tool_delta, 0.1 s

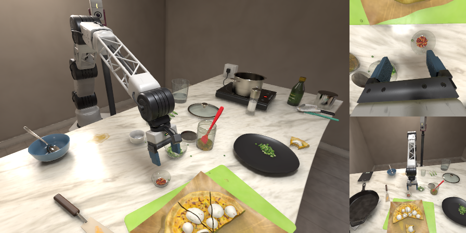R -17 421 473, 19 96 -20, -73 0 -68, 81. Camera 508, 1 49 87, 100 -3 0

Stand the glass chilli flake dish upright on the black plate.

R517539514500514500513
